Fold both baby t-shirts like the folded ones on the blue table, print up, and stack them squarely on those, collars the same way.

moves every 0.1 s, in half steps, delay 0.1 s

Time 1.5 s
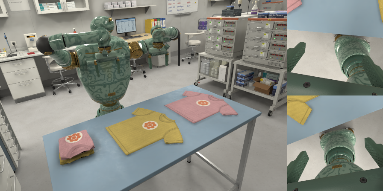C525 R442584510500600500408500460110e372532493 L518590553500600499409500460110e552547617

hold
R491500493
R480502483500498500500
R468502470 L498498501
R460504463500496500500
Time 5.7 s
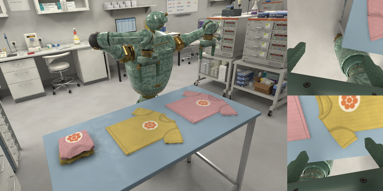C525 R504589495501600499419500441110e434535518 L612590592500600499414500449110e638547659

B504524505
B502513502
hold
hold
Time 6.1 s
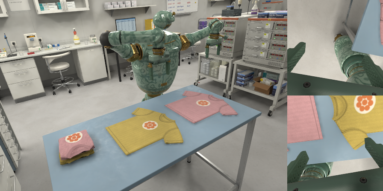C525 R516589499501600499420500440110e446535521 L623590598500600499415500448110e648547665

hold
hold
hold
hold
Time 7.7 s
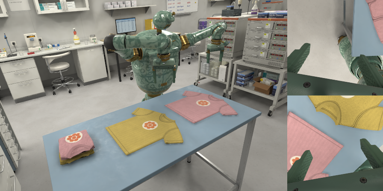C525 R523597495501600499403501525094e453539516 L622598583500600500403500475093e649546650

R523524488500584500495 L497524453498526501495
R523526488500588500500e525508492 L497524451497528499500
R521526489501588497495 L497526451499528498495
R523526488499590498500 L496526450500530500500
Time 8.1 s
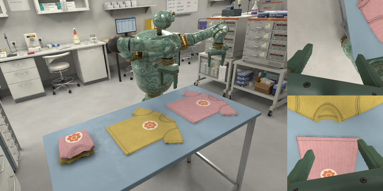C525 R527602492500600500434500575084e458542514 L621603573500600500400500494084e649548640

R522528486500592500495 L498526449498530501495
R524528485500594500500 L499528446498530501500
R525528487501594497495 L498528449498530501495
R525528487499594498500 L495526448499530498500
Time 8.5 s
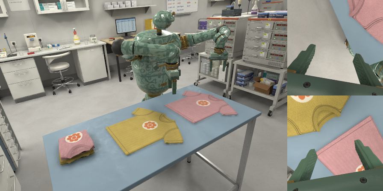C525 R532608489500600500494500600074e463546512 L621609562500600500401500516074e649551629

R523528488500594500495 L497526447499530498495
R525526487500594500500 L497528447498530501500
R525528487500592500495 L498528449498530501495
R523526488500592500500 L498526449497530499500
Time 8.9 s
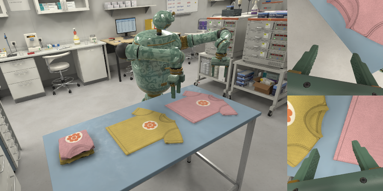C525 R537614487500600500558500582064e469550510 L620615551500600500407500537064e646556619

R523526488500590500496 L498524449497528499495
R523526488499588498500 L497524451500528500500
R523526488499586498495 L497524453500528500496
R521524489500582500500 L497524453497526499500
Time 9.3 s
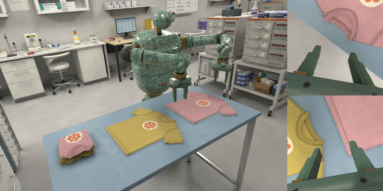C525 R543620484500600500595500530055e475555509 L619620540500600500417500556054e643561609

R519524489500580500496 L498524455497524499496
R519522489500576500500 L499522457500524500500
R518520490500572500497 L498520460500524500497
R516520491500568500500 L497518462497522499500
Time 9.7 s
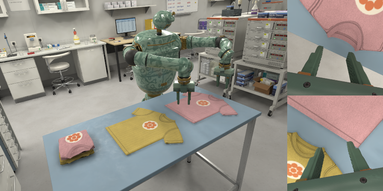C525 R547625481500600500596500473046e480560508 L619625530500600501429499570046e638567601

R517518493499564498497 L498518466497520499497
R517516493499558498500 L497516468498518501500
R514514492500552500500 L497514468500518500500
R510514493500546500500 L499512472499516498500
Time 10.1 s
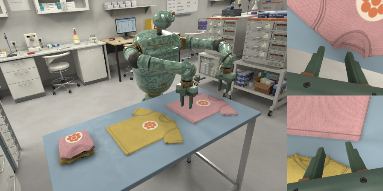C525 R551629479500600500574500433040e485564509 L618629523499600500440499580040e632571594

R509510496500540500500 L499510478499512498500
R506506498500524500500 L499506487
R502502499500508500497 L498502496498502501497
R500498500500500500497
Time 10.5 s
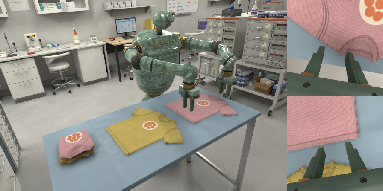C525 R553632478500600500553500415040e488566509 L618632518500600501447500585040e628573590

hold
hold
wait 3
R499498503 L499496503
hold
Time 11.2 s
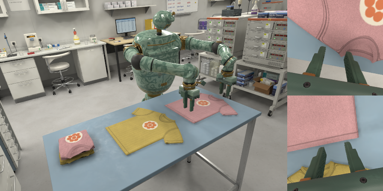C525 R553632478500600501553500415037e488566509 L618632518500600500447500585037e628573590

hold
hold
R498508501 L500508500
R498518501 L500520500
R500530500498502501500 L499530498
